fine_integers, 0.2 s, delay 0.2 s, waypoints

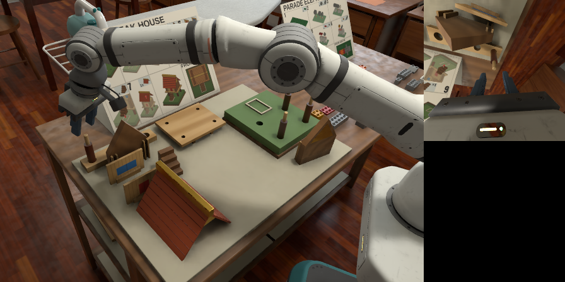R 853 162 147, 32 -1 -95, 4 100 0, 37. Base. Camera 346 620 651, 27 -71 -66, -92 -40 5
85274,16153,14685,583,28162,-83,3689,0,0,0

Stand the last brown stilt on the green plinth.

85331,16194,14075,588,28083,-42,3689,4,0,-1
